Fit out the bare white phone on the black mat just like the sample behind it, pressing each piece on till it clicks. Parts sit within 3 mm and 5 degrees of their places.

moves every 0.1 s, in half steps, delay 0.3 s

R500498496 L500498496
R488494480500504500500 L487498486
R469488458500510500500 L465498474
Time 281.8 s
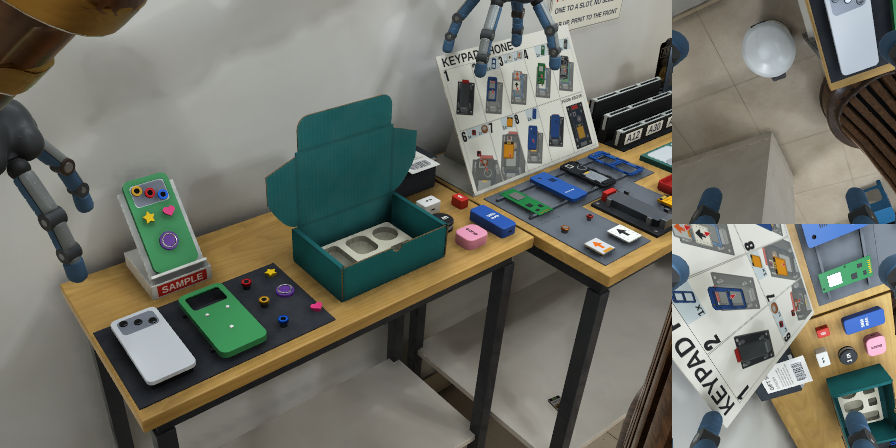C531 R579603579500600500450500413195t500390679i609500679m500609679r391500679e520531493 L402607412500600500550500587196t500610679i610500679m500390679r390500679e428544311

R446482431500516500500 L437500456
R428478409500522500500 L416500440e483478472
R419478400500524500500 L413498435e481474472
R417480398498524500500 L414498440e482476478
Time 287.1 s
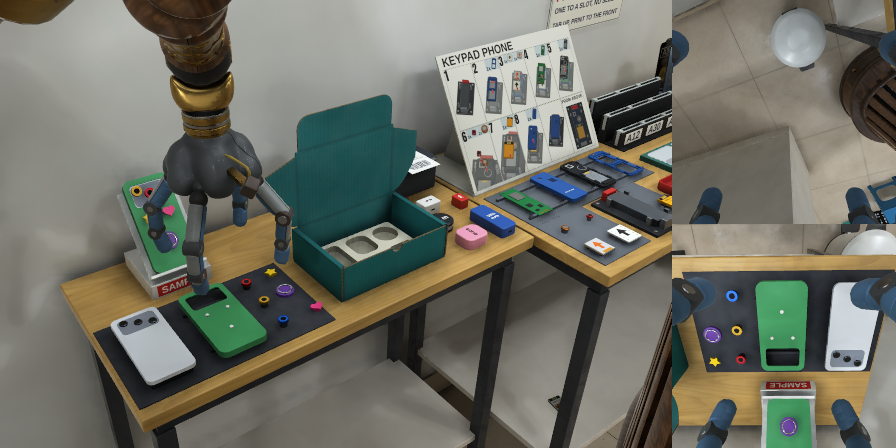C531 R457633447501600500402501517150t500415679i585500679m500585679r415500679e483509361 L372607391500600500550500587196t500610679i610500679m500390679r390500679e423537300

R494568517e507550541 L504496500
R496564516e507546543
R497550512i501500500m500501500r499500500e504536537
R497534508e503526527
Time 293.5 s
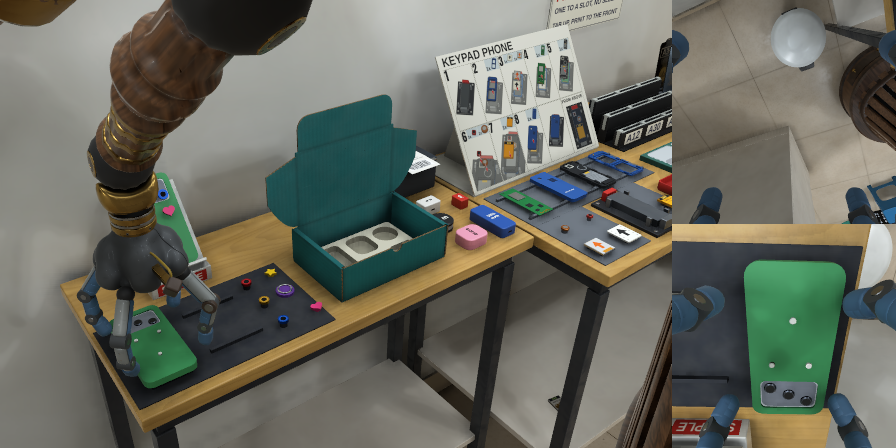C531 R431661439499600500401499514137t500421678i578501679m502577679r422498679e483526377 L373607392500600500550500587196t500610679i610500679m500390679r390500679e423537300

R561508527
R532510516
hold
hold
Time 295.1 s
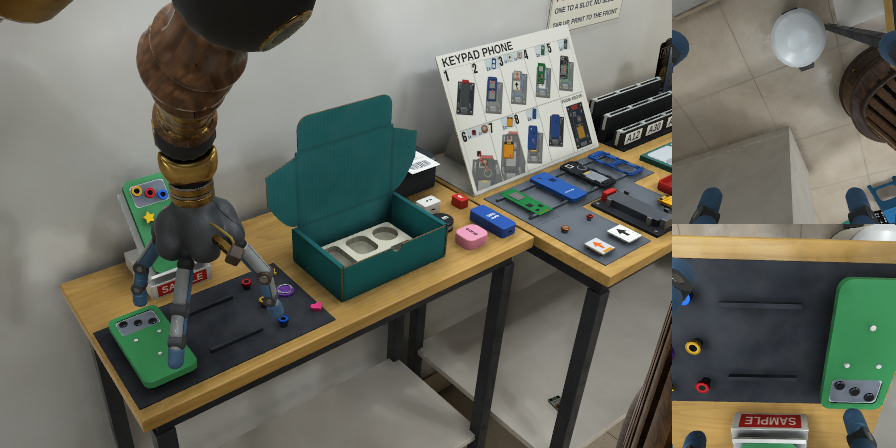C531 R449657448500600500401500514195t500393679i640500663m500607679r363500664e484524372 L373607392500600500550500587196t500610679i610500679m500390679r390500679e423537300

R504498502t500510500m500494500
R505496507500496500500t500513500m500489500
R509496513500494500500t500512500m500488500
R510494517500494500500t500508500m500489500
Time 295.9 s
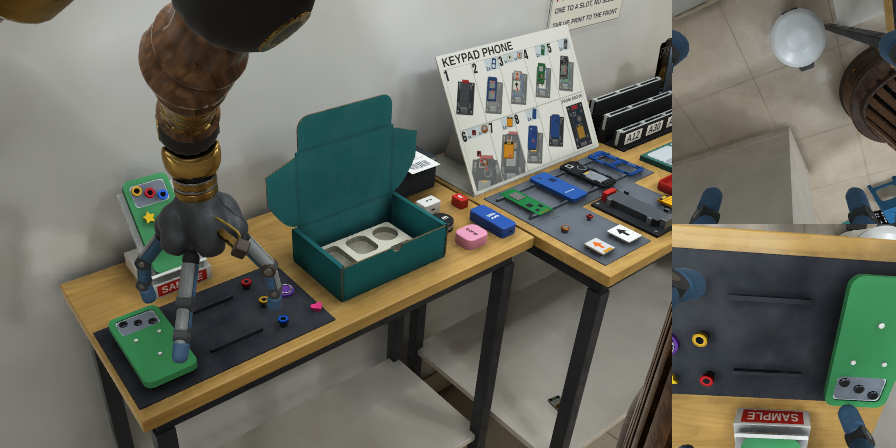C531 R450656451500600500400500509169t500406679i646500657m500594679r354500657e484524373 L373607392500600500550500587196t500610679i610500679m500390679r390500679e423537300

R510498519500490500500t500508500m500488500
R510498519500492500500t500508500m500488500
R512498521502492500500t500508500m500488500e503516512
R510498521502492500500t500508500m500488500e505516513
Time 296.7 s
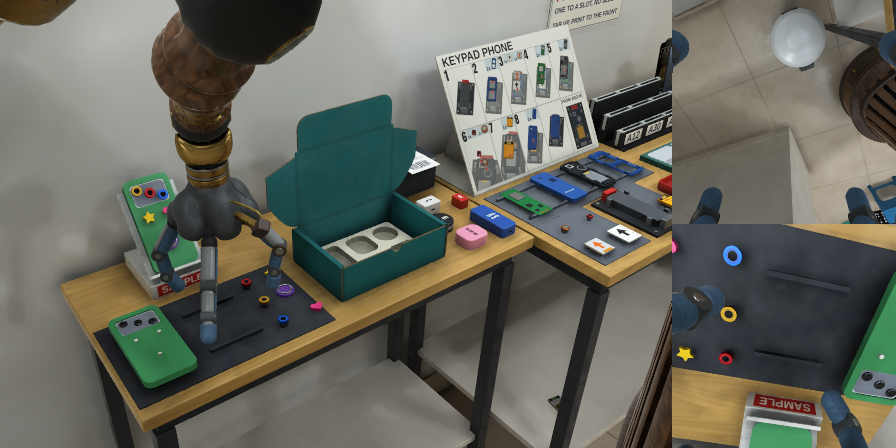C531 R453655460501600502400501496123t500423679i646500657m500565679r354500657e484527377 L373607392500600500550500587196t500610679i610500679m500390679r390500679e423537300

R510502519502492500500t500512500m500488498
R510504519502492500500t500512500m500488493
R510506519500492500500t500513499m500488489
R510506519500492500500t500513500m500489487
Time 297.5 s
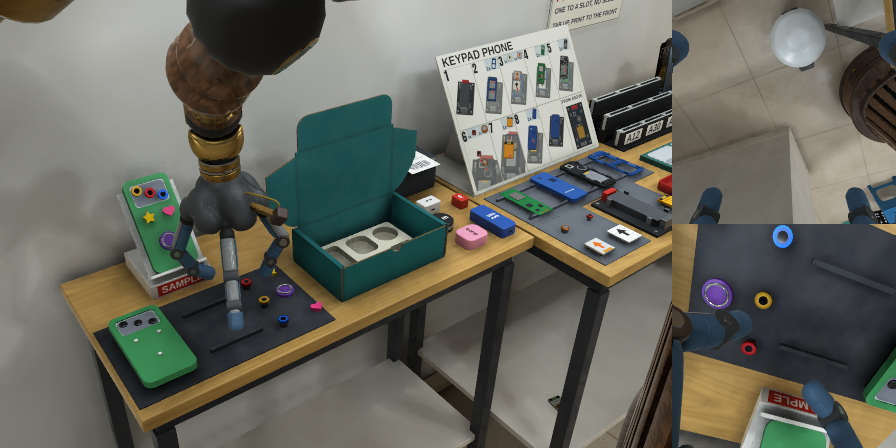C531 R456658468501600502402502482064t500452679i646500657m500535666r354500657e484532383 L373607392500600500550500587196t500610679i610500679m500390679r390500679e423537300

R508510517500490500500t500511493m500498500
R508510515500492500500
R508512515502492500500t500498503i499500501m500497498r501500501e508520517
R510514517502492500500t500498501i494500505m500490495r504500504e510522517
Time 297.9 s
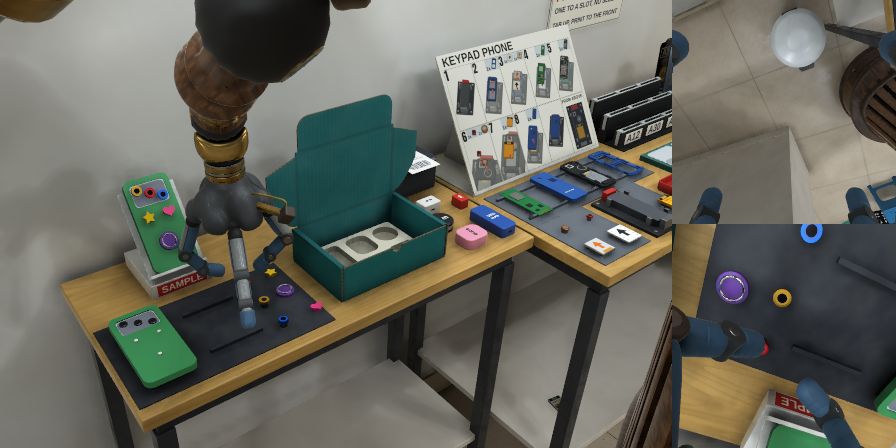C531 R458661472502600503403502475042t500467665i646500657m500528663r354500657e485534386 L373607392500600500550500587196t500610679i610500679m500390679r390500679e423537300

R508514515500492500500t500498499i501500500m499500500r499500500
R507512513500492500500t500502498i501500499m500502502r499500499
R507510511500492500500t500504499
R505508509500494500500r499500499
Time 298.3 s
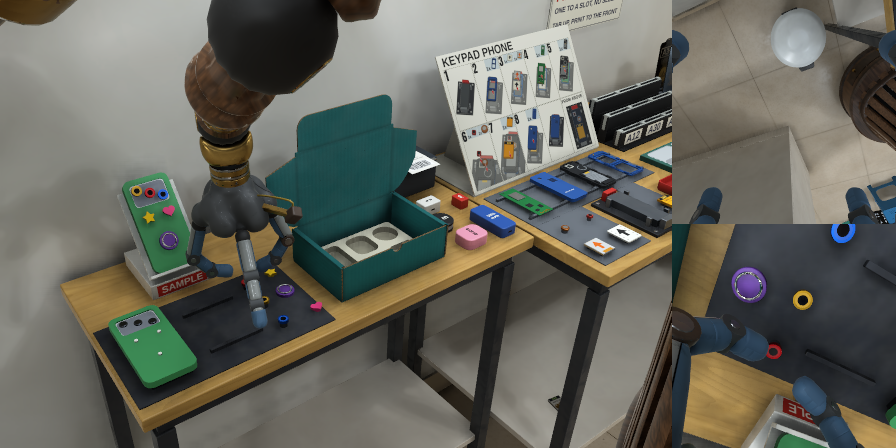C531 R459664476502600504405503469034t500469665i643500660m500522660r356500659e487538389 L373607392500600500550500587196t500610679i610500679m500390679r390500679e423537300

R504504504m500501500r497500497
R504502502r497500497
Rr496500496
hold
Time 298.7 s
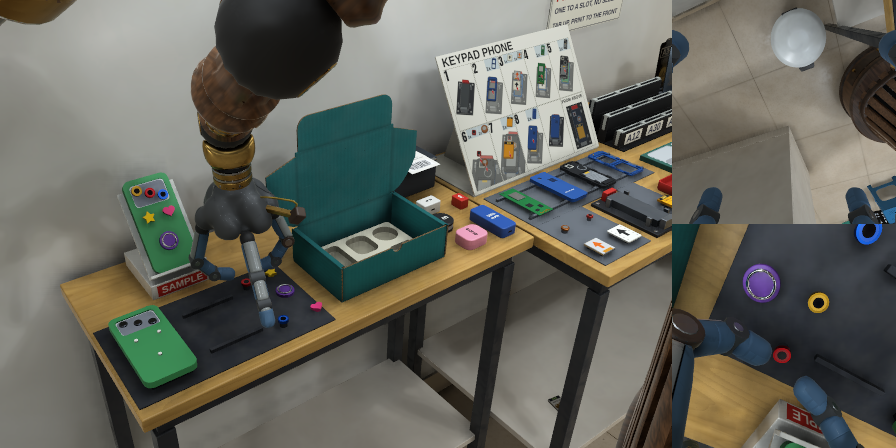C531 R459666478502600504407503464034t500472663i645500658m500526663r358500661e488540392 L373607392500600500550500587196t500610679i610500679m500390679r390500679e423537300

hold
R502508502t500505500m500495500r496500497
R502518502
R504522502t500505500m500495500
R504520502t500505500m500495500
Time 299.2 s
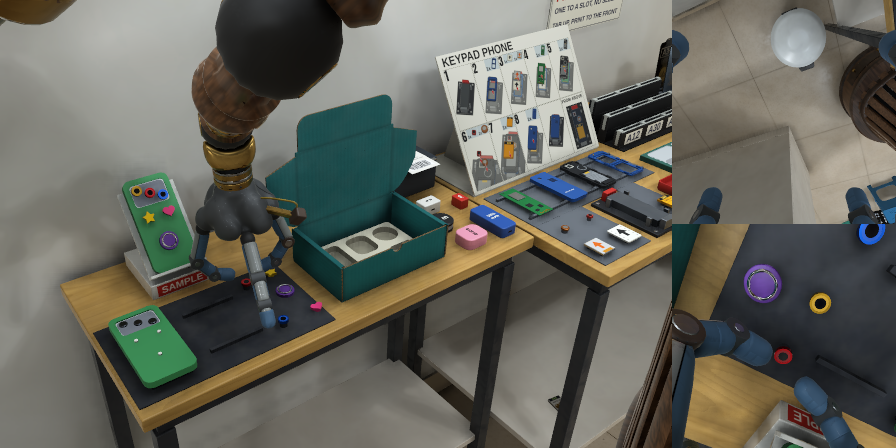C531 R459666478502600504407503464034t500473663i645500658m500526663r357500661e488540392 L373607392500600500550500587196t500610679i610500679m500390679r390500679e423537300

Rt500505500m500495500
R502502500t500505500m500495500
Rt500505500m500495500
Rt500505500m500495500
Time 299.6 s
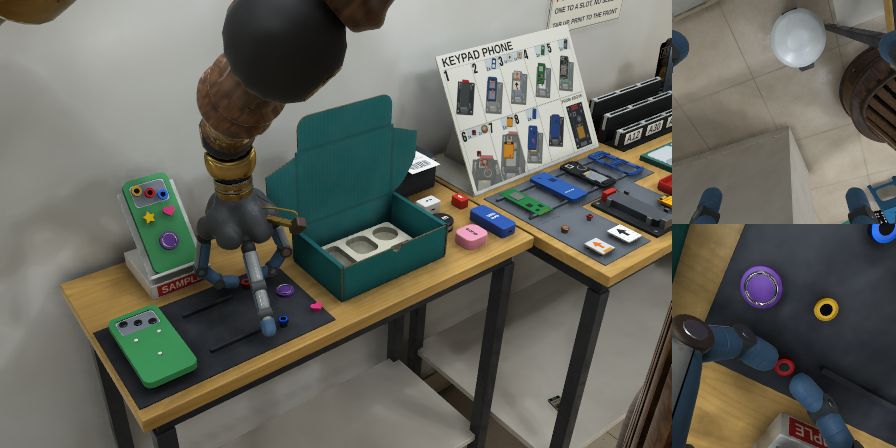C531 R459671479502600504407503464022t500479663i645500658m500521663r354500658e489542395 L373607392500600500550500587196t500610679i610500679m500390679r390500679e423537300

Rt500503500m500498500
Rt500502498i499500501m500497497r502500501
Rt500503496i493500506m500494495r507500506
Rr508500506
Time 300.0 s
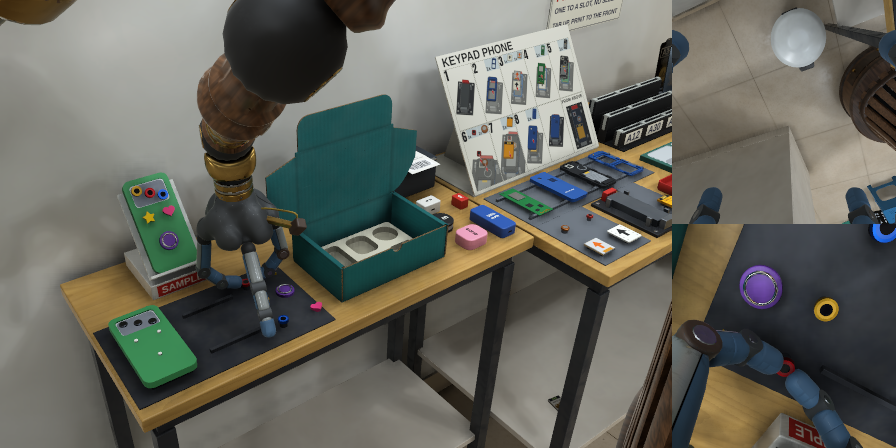C531 R459671479502600504407503464011t500485664i645500658m500516664r354500658e489543395 L373607391500600500550500587196t500610679i610500679m500390679r390500679e423537300

Rt500504498i492500506r508500506
Ri492500506r508500506
R504498500i492500506r508500505
R504492498i492500505r508500505
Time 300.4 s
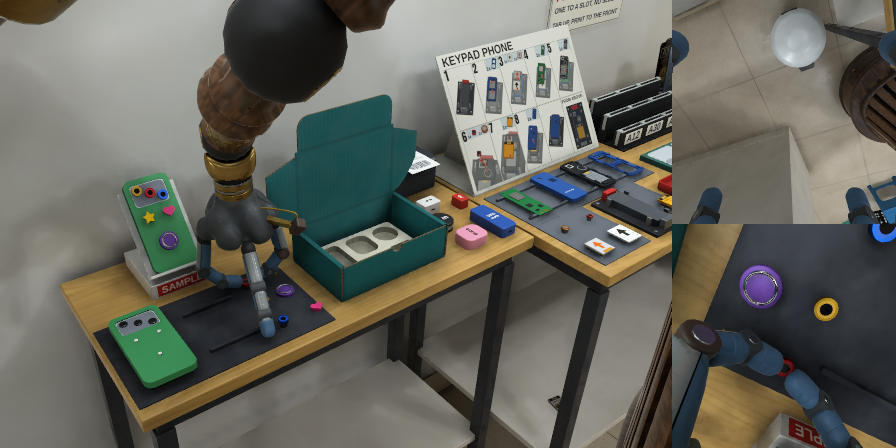C531 R459671479502600504407503464010t500485663i640500663m500515663r361500663e489543395 L373607392500600500550500587196t500610679i610500679m500390679r390500679e423537300

R504484496500496500500i492500505r508500505
R512470479500484500500i493500504r506500504
R523458456500470500500i493500504r506500504e515498439
R526446431498456498500r505500503e526496412
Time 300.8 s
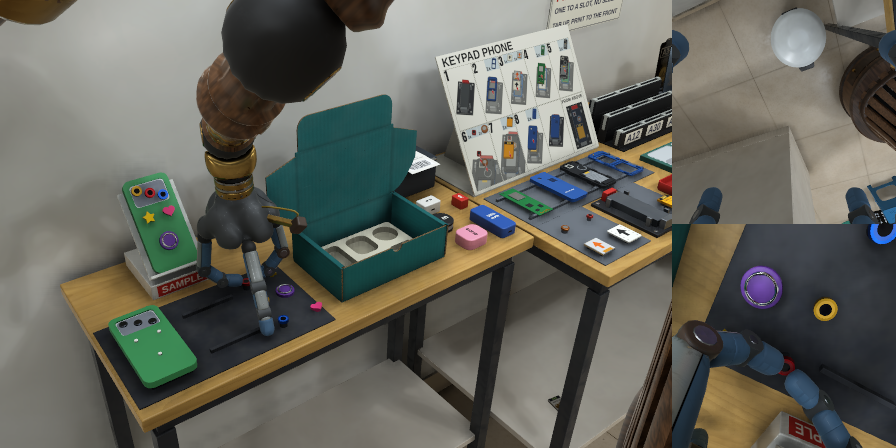C531 R459670478502600504407503464010t500486663i630500670m500515663r371500669e489542394 L373607392500600500550500587196t500610679i610500679m500390679r390500679e423537300

R520438412498446498500e532492401
R497442401496442500500e535488407
R469454402496440498500e533488425
R435476418496440498500e521496460
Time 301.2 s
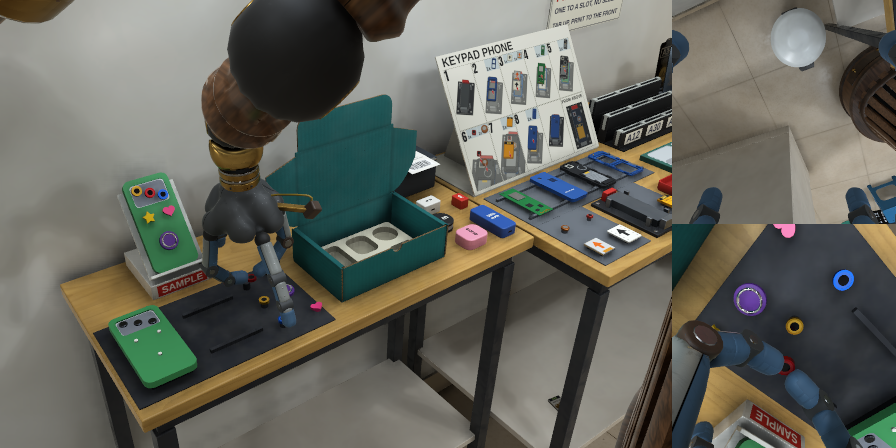C531 R464660467502600504420504441010t500486663i622500674m500515663r377500674e492541380 L373607392500600500550500587196t500610679i610500679m500390679r390500679e423537300

R408498439496440498500e506506497
R395516466496442500500e490514535
R393530487496442502500e478520564
R396538508498444502500e472520587
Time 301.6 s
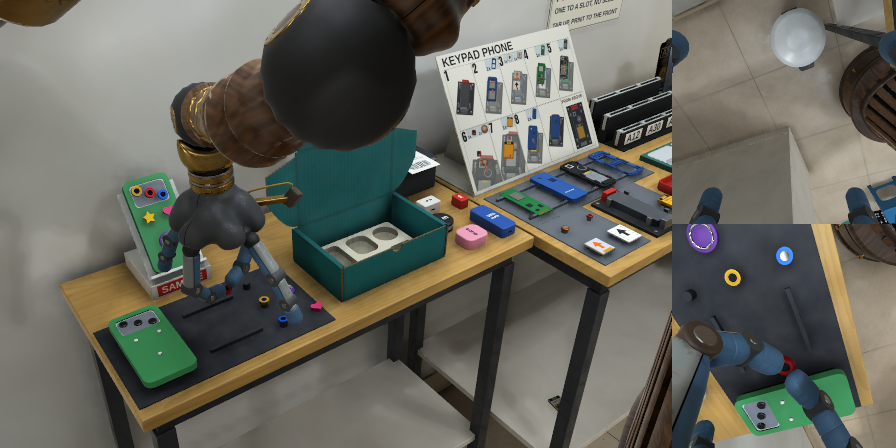C531 R454652447501600503454503411010t500486663i622500674m500515663r378500674e500539363 L373607391500600500550500587196t500610679i610500679m500390679r390500679e423537300

R409540522498448504500e468518599
R431534524498458504500
R455524523500470504500
R476510513499484506500
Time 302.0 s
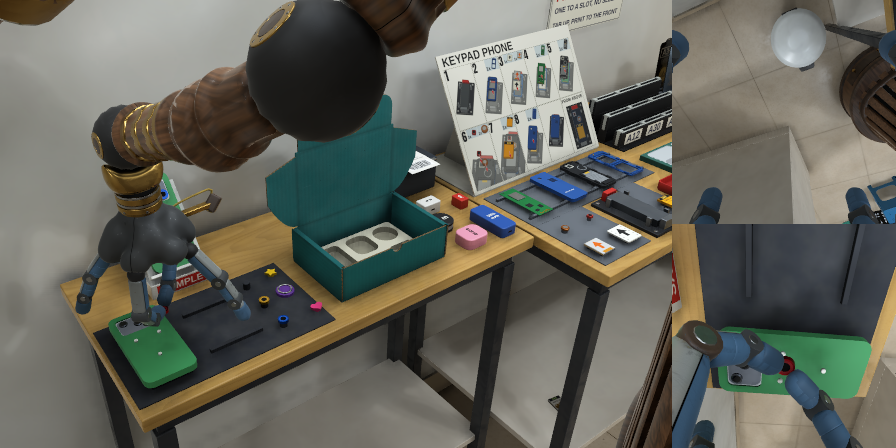C531 R430659445502600501497501400010t500486663i622500674m500515663r378500674e496542374 L372607392500600500550500587196t500610679i610500679m500390679r390500679e423537300

hold
hold
hold
hold
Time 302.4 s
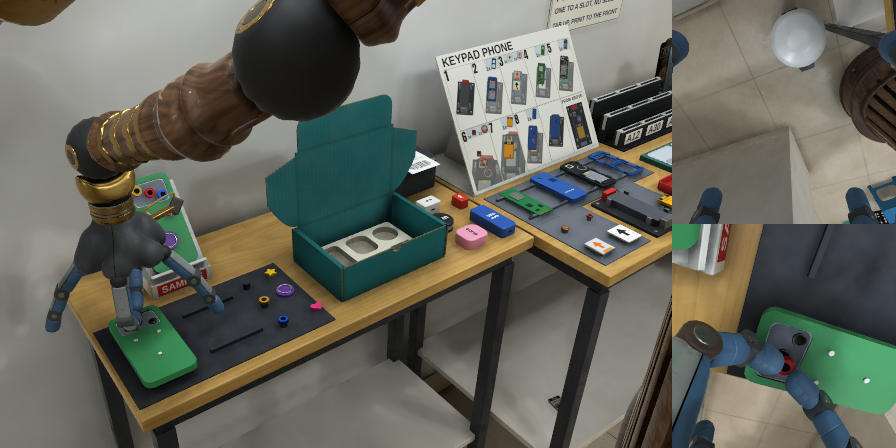C531 R421664448501600500516500401010t500486663i622500674m500515663r378500674e492544388 L372607392500600500550500587196t500610679i610500679m500390679r390500679e423538300

hold
R502504502
R502508502
R504510502
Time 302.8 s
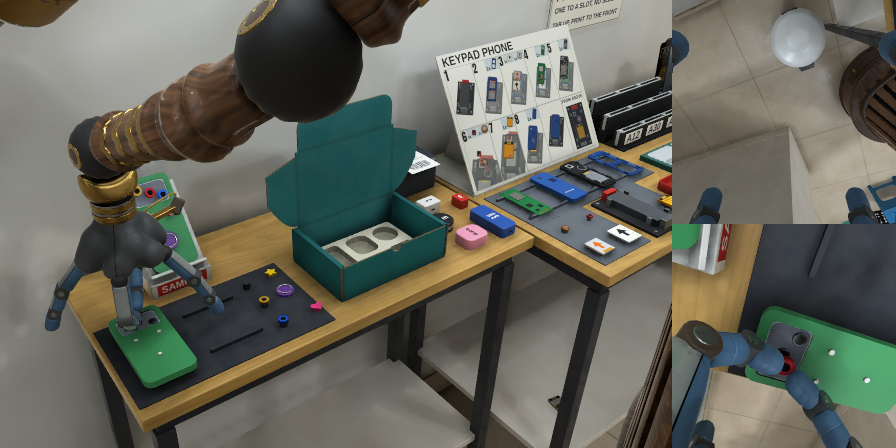C531 R421664448500600500516500401010t500486663i622500674m500515663r378500674e492544388 L373607391500600500550500587196t500610679i610500679m500390679r390500679e423537300

R504512502
R502510500
R502508500
R504508500t500504497i499500500m500495498
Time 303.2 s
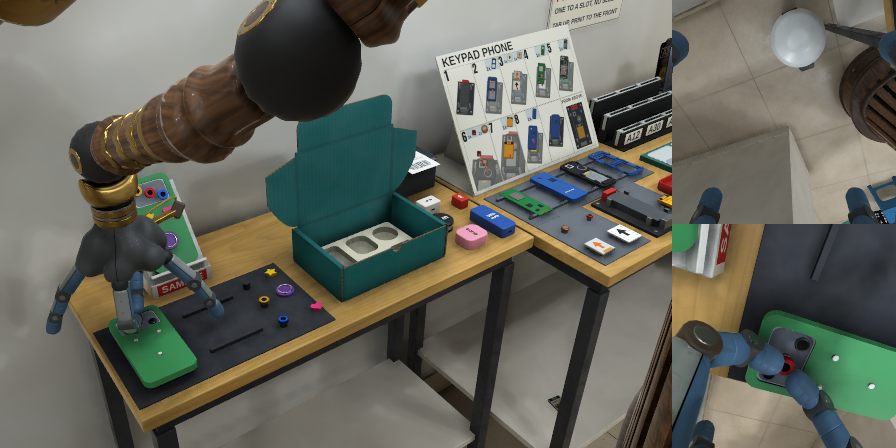C531 R421666449500600500516500401010t500486663i622500674m500515663r378500674e492545389 L373607392500600500550500587196t500610679i610500679m500390679r390500679e423537300

R504512498
R504514498
R504516498
hold
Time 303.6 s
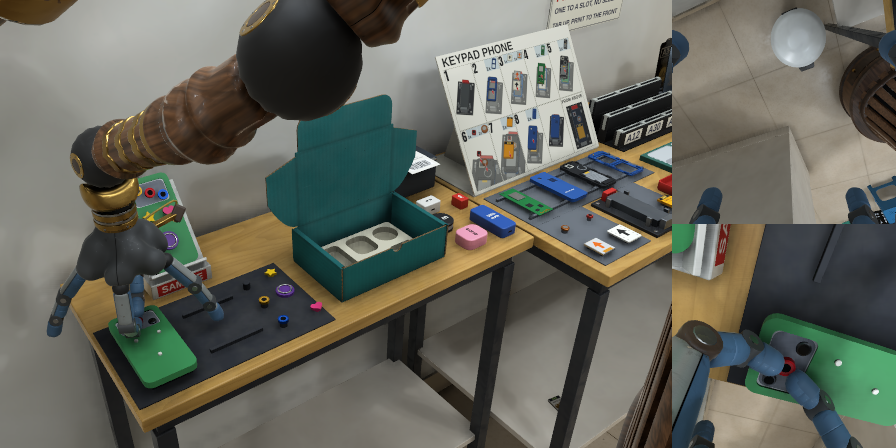C531 R421668449499600501516501401010t500486663i621500674m500516663r378500674e492545391 L373607391500600500550500587196t500610679i610500679m500390679r390500679e423537300

Rm500494497
hold
hold
R504504498t500502499m500497499
R504496498t500500501m500499500
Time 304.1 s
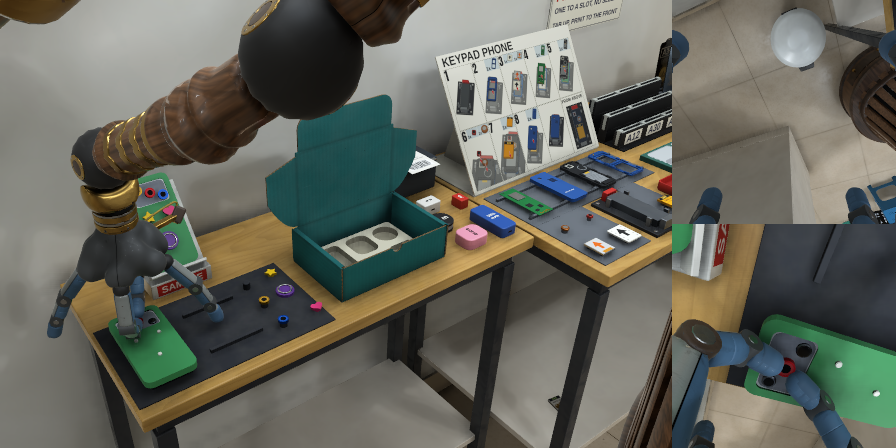C531 R421668449499600501516501401010t500486662i621500674m500516662r378500674e492545392 L373607392500600500550500587196t500610679i610500679m500390679r390500679e423537300

R504494498t500499500m500501500
R508490499t500498500m500502500
R532476502t500497499m500503500
R560466503t500493500i509500495m500507500r491500495
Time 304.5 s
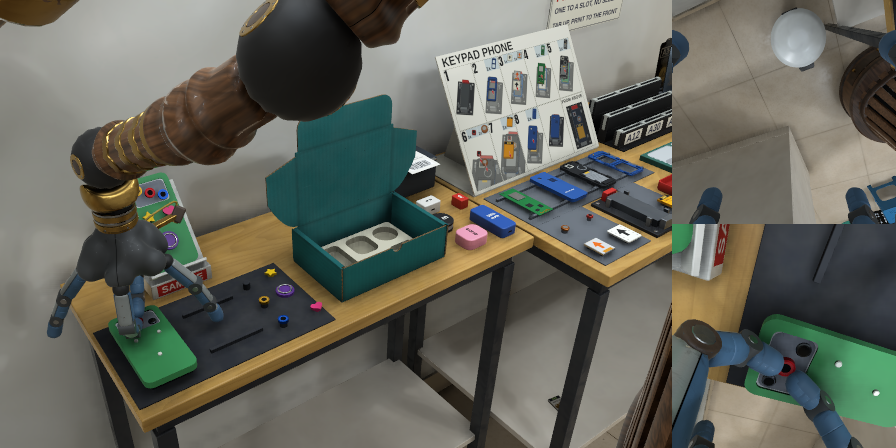C531 R421668449500600500516500401011t500486662i621500674m500516662r378500674e492545391 L372607392500600500550500587196t500610679i610500679m500390679r390500679e423537300

R596472505t500490501i515500491m500509501r484500490
R624486508500500498500i516500490r484500489e551526444
R636498512i513500491r486500490e558532452
R636504512t500498500i510500492r490500492e555528462
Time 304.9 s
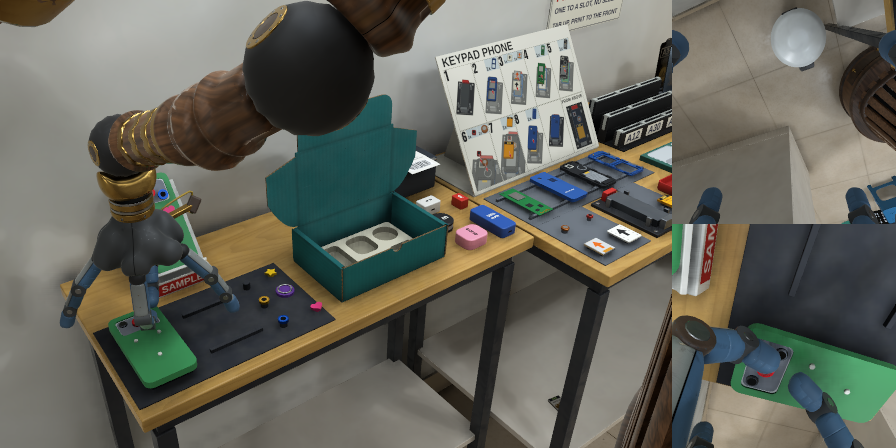C531 R429663449499600500516501401021t500480662i625500672m500520662r374500672e495545383 L372607391500600500550500587196t500610679i610500679m500390679r390500679e423537300

R632512511i508500494e550526470
R620518508r498500498e545526479
R596520507i503500498r495500496e535522490
R568516504r495500496
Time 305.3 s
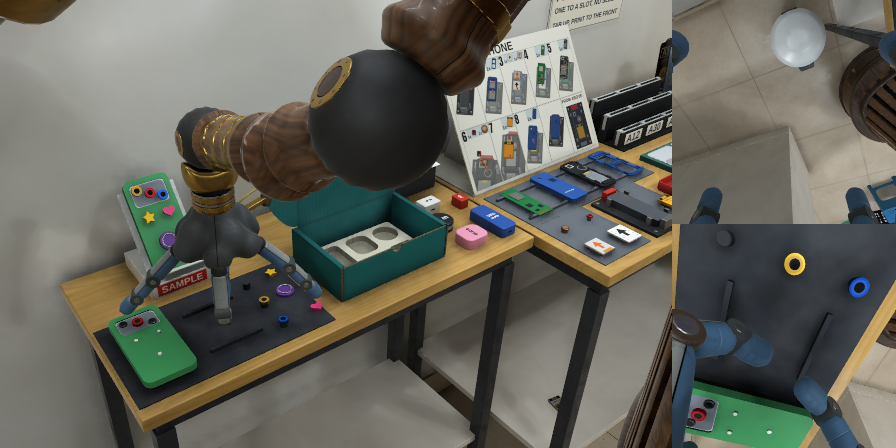C531 R458662452499600501516501401033t500474663i641500661m500526663r356500660e508551370 L373607392500600500550500587196t500610679i610500679m500390679r390500679e423537300

R538510502r497500497
hold
Rr499500499
Rr497500497
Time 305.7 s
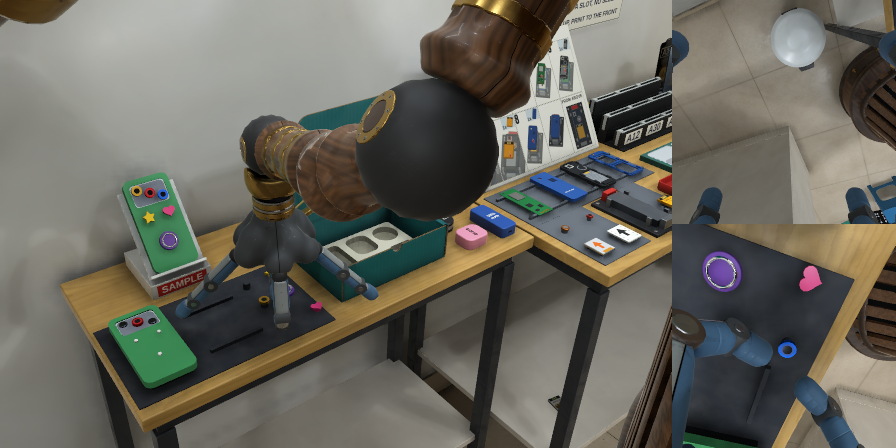C531 R476666454499600501516501401033t500473663i646500658m500526663r354500657e517555366 L373607392500600500550500587196t500610679i610500679m500390679r390500679e423537300

hold
hold
R504508502t500505500m500495500r498500498
R502518502
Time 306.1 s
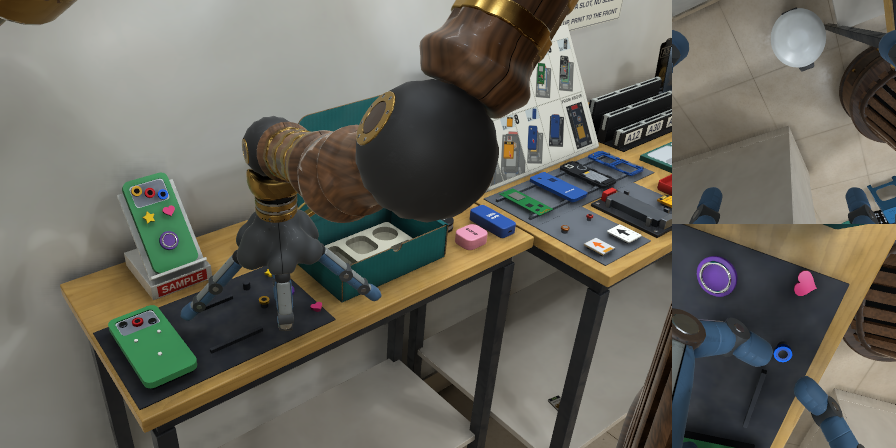C531 R477666454500600500516500401033t500473663i645500658m500526663r356500660e517556366 L372607392500600500550500587196t500610679i610500679m500390679r390500679e423537300

R502524502t500505500m500495500
R502520500t500505500m500495500
R504512500t500505500m500495500
Rt500505500m500495500
Rt500505500m500494500
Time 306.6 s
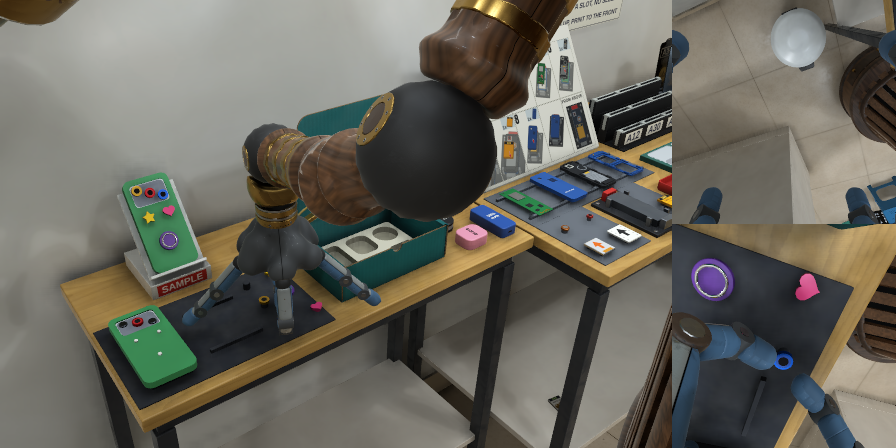C531 R477670454500600500516500401024t500478663i645500658m500522663r357500660e517557367 L373607392500600500550500587196t500610679i610500679m500390679r390500679e423537300

R502498500t500505500m500494499
Rt500500499m500498499
Rt500502498i499500501m499496496r499500499
Rt500503497i494500505m499495495r503500502
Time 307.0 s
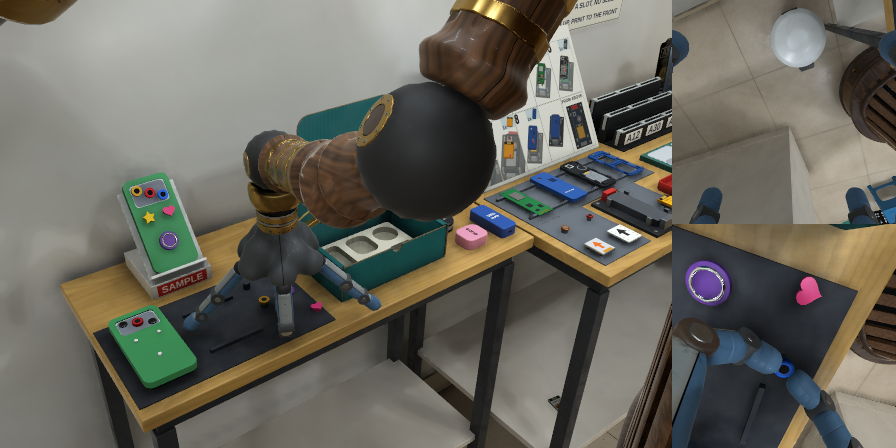C531 R477671454500600500516500401014t500484663i645500658m500517663r357500661e517557368 L373607392500600500550500587196t500610679i610500679m500390679r390500679e423537300

Ri492500507r506500505
Ri491500507m500495497r506500504
Ri492500506r503500502
Rr502500501
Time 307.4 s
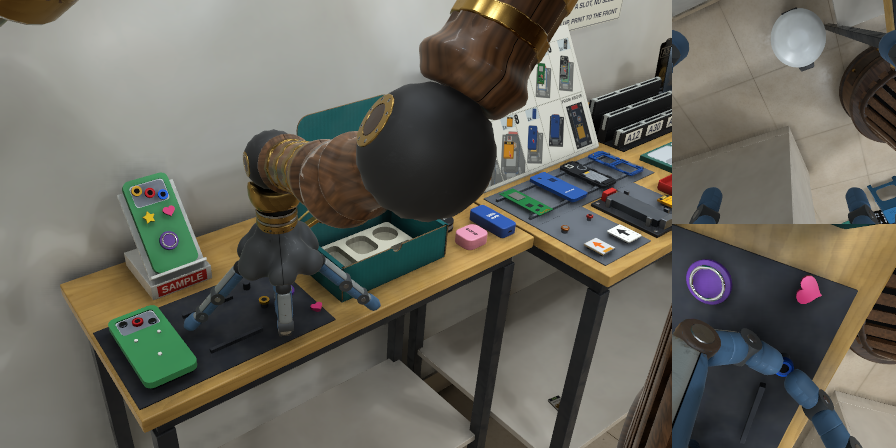C531 R477671454500600500516500401010t500485663i644500660m500515662r360500663e517557368 L373607392500600500550500587196t500610679i610500679m500390679r390500679e423537300

R502492500i494500504r499500499
R500482500
R484466498i495500503r496500497e488492499
R462452498e478484499
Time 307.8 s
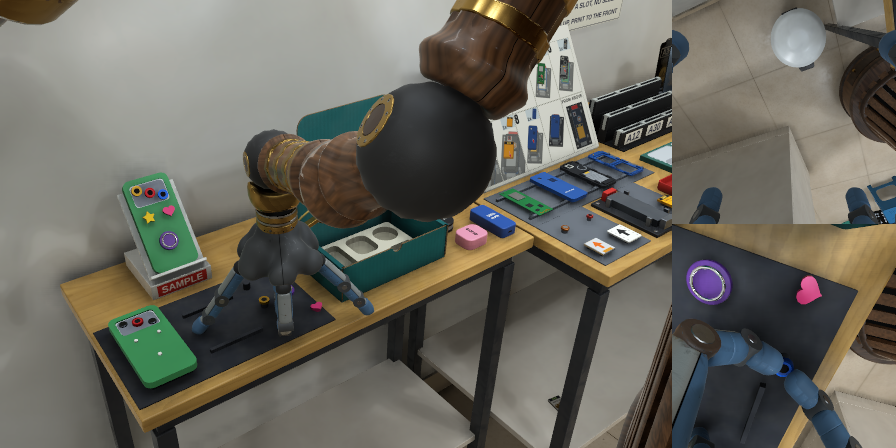C531 R477671454500600500516500401010t500485662i634500668m500515663r370500671e517557368 L373607392500600500550500587196t500610679i610500679m500390679r390500679e423537300

R426456493i496500502m501496498e462478512
R396468492t500504498i496500502e449476526
R380484492e443476540
R378496492t500503498i496500502e442476550
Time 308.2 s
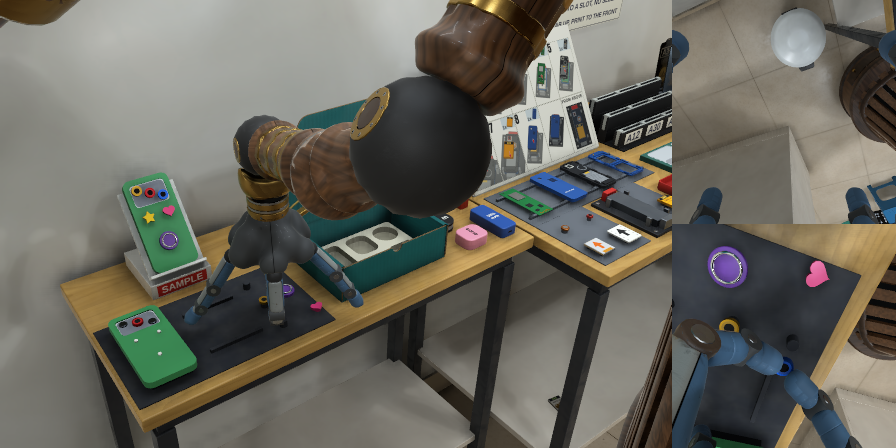C531 R472664453500600500516500401010t500485663i628500671m500515663r372500672e515555366 L373607392500600500550500587196t500610679i610500679m500390679r390500679e423537300

R384506493e445478556
R394512492e451482561
R418514492e463488558
R442512495
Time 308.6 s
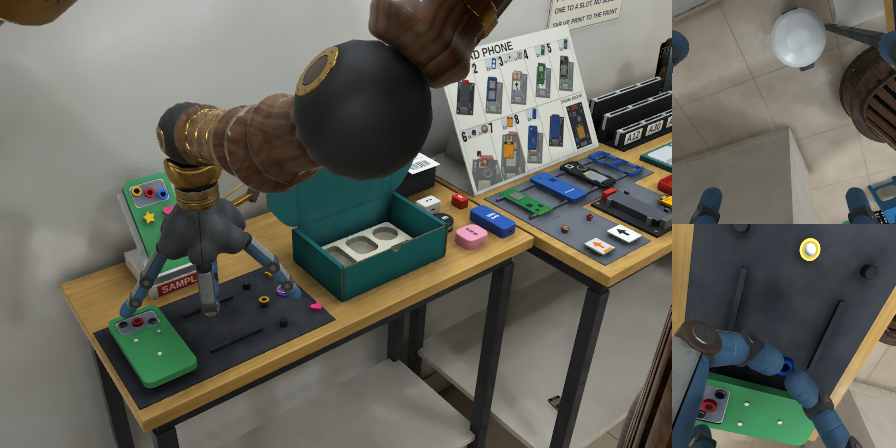C531 R450660451501600500516500401010t500486663i625500673m500515663r372500672e503549373 L372607391500600500550500587196t500610679i610500679m500390679r390500679e423537300

R472508497
hold
hold
hold
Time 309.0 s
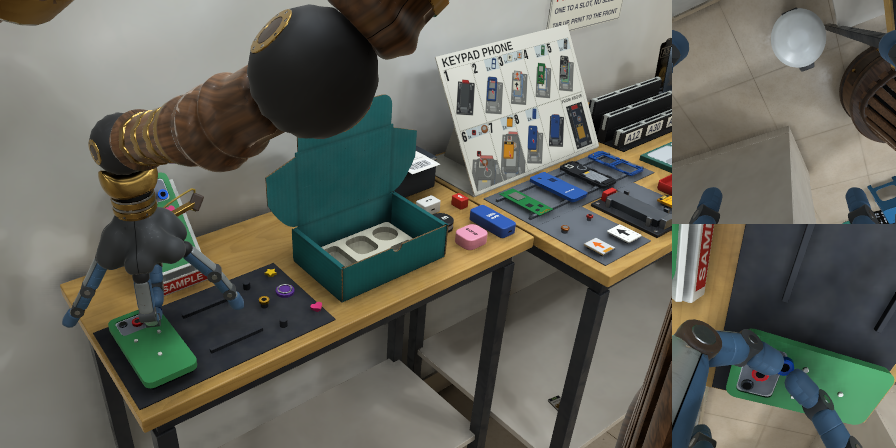C531 R427664449501600500516500401010t500485663i622500674m500515663r372500672e495546384 L372607392500600500550500587196t500610679i610500679m500390679r390500679e423537300

hold
hold
R502504502
R502508504
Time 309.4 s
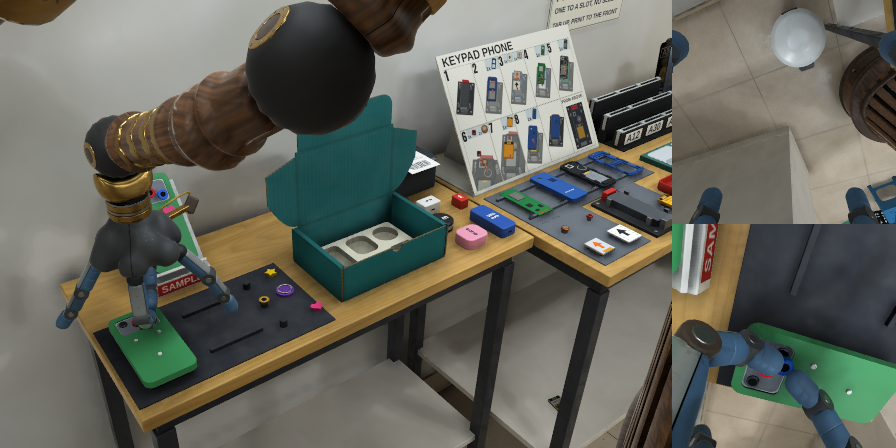C531 R426664449500600500516500401010t500485663i622500674m500515663r372500672e495546385 L373607391500600500550500587196t500610679i610500679m500390679r390500679e423537300

R504510504
R504510502
R504510500
R504508500
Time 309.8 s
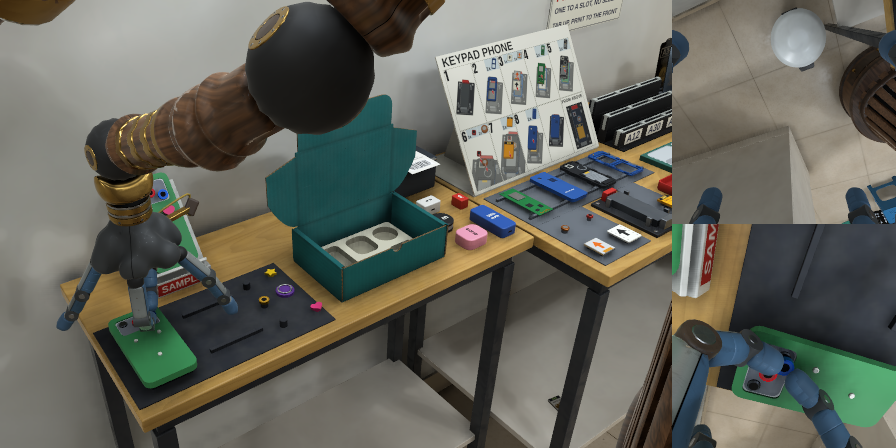C531 R426665450500600500516500401010t500485663i622500674m500515663r372500672e495546386 L373607392500600500550500587196t500610679i610500679m500390679r390500679e423537300

R502508500
R504510500
R504512500
R504514500
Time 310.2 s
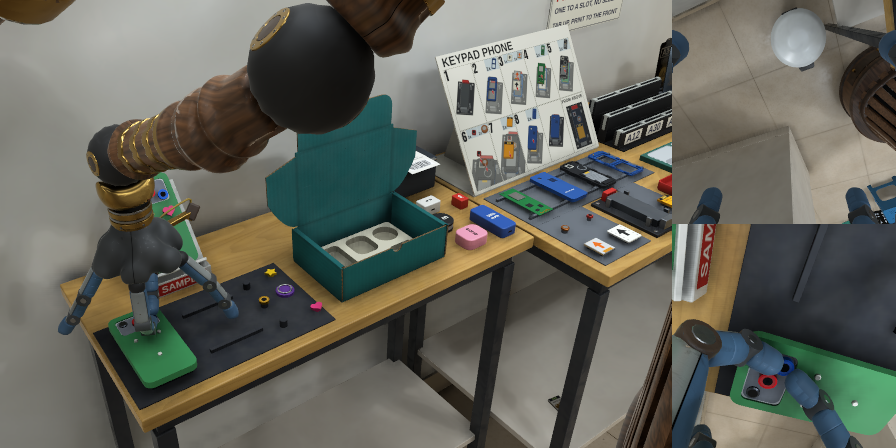C531 R426667450500600500516500401010t500485662i622500674m500515663r372500672e495547387 L373607391500600500550500587196t500610679i610500679m500390679r390500679e423537300

R504514500
R504514500i499500500m499495498
hold
hold
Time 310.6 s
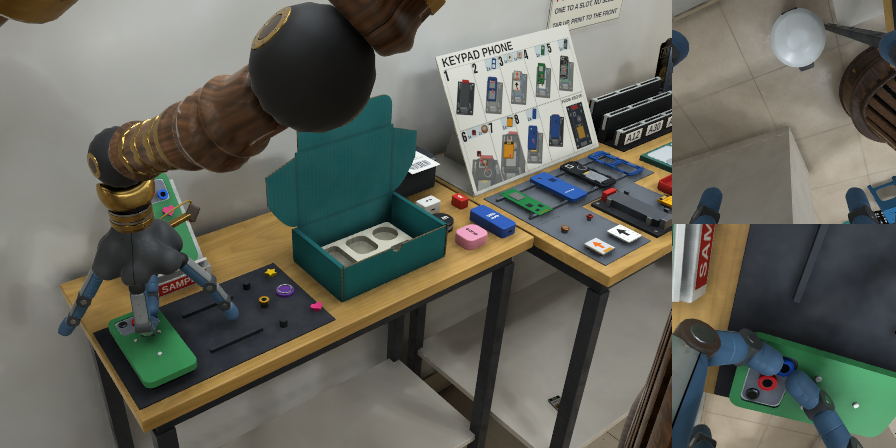C531 R426668450500600500516500401010t500485662i622500674m501515662r372500672e494547388 L373607391500600500550500587196t500610679i610500679m500390679r390500679e423537300

R504504500t500502499m500497499r498500499
R506494501t500500501m500499500r499500500
R504492500t500499500m500501500
R508490501t500498500m500502500
R523478507500504500500t500497499m500503499
R545468513500508500500t500495500i505500498m500505500r496500497
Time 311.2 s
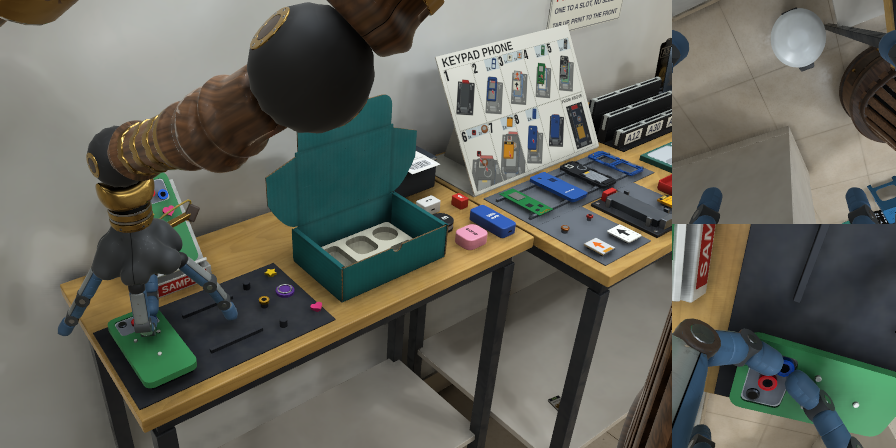C531 R426668450500600500516500401010t500485662i621500674m500515662r372500672e494547388 L372607392500600500550500587196t500610679i610500679m500390679r390500679e423537300

R572472524500510500500t500491501i515500492m500509501r492500494
R593484533500512500500t500492501i518500488r485500489
R602496538500514500500i514500490m500506501e526520485
R602504538498514500500t500498500i510500491r490500492e527522493
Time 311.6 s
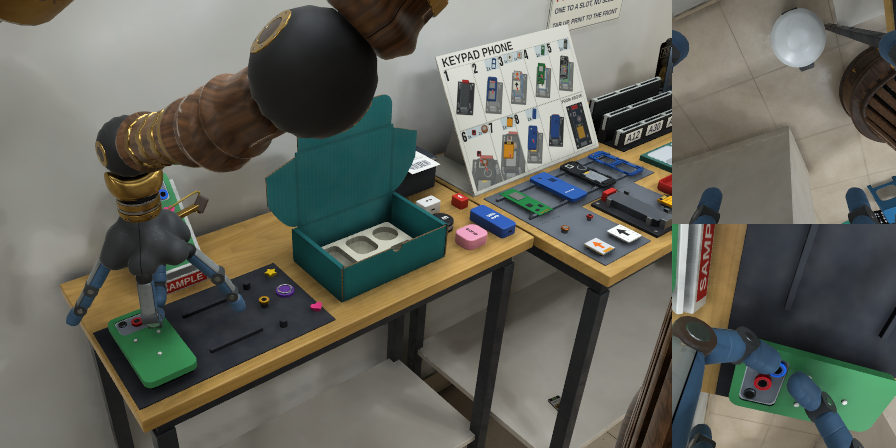C531 R431664451500600500513500401017t500482662i622500674m501518661r373500672e496546383 L372607392500600500550500587196t500610679i610500679m500390679r390500679e423537300

R600512538498514498500i507500494r495500496e522522503
R591518533500512498500i505500496r495500496
R572518524500510498500r495500496
R550514518r495500496
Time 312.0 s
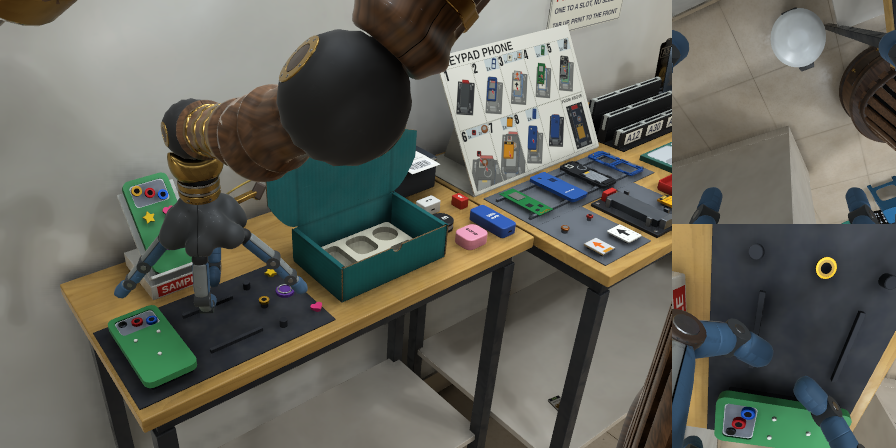C531 R452662460499600500503500400033t500474663i641500662m501526663r361500663e502550377 L373607391500600500550500587196t500610679i610500679m500390679r390500679e423537300

R527508509500504500500r496500496
R510502503500502500500
Rr497500497
Rr495500496
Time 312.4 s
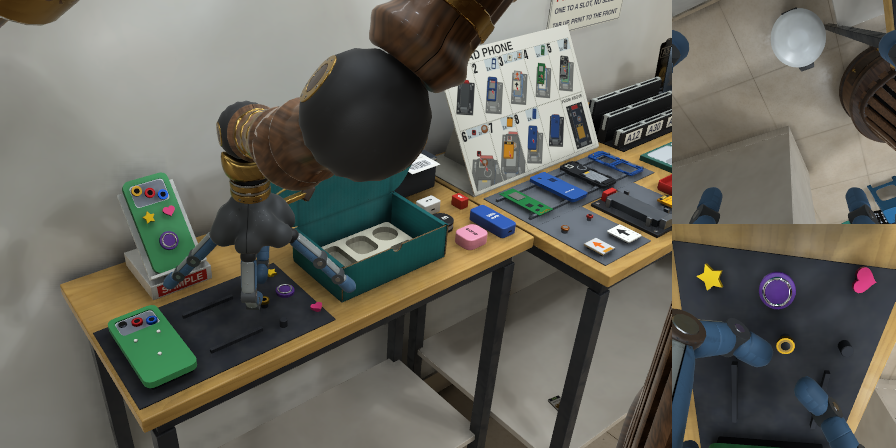C531 R467666466500600500496500400033t500474663i646500658m501527663r357500660e506553378 L373607392500600500550500587196t500610679i610500679m500390679r390500679e423537300

Rr497500497
Rr497500497
R504502500t500502500m499497500r499500499
R502510500t500505500m499495500
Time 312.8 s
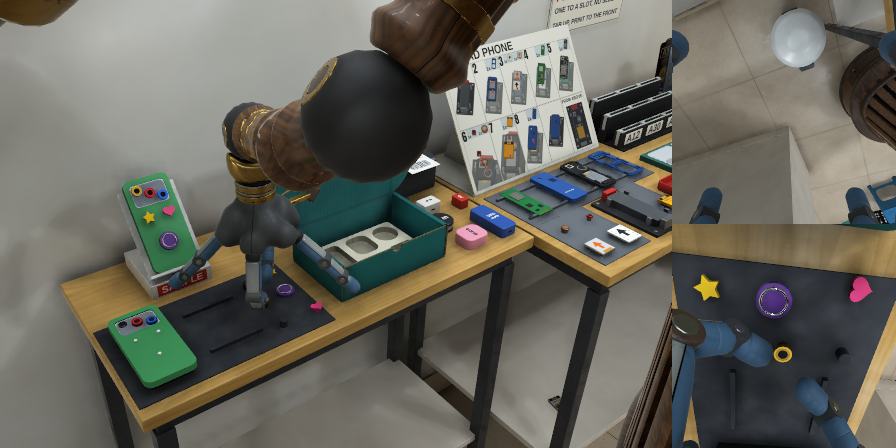C531 R468666466500600500495500400033t500474663i646500658m501527663r357500660e506554378 L372607391500600500550500587196t500610679i610500679m500390679r390500679e423537300

R502518500
R502522502t500504500m500495500
R504520502t500504500m500495500
R502512500t500504500m500495500
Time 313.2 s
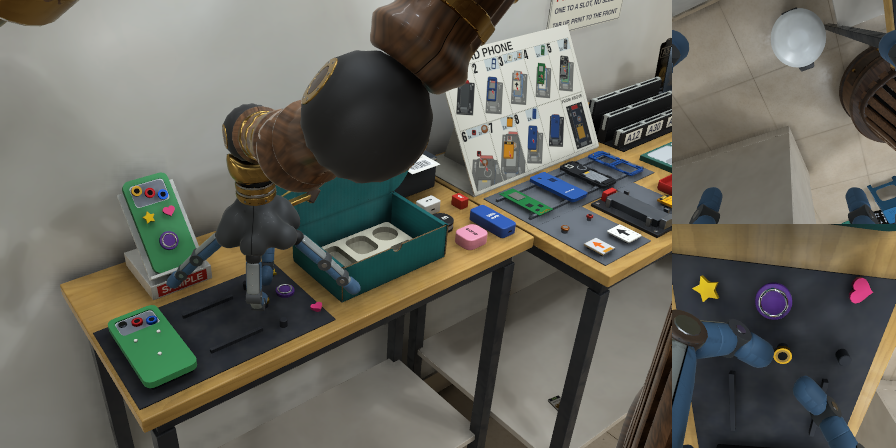C531 R468667466500600500495500400031t500475663i646500658m500525663r354500657e506554378 L373607392500600500550500587196t500610679i610500679m500390679r390500679e423537300

Rt500505500m500495500
Rt500505500m500495500
Rt500505500m500495500
Rt500500499m500499499
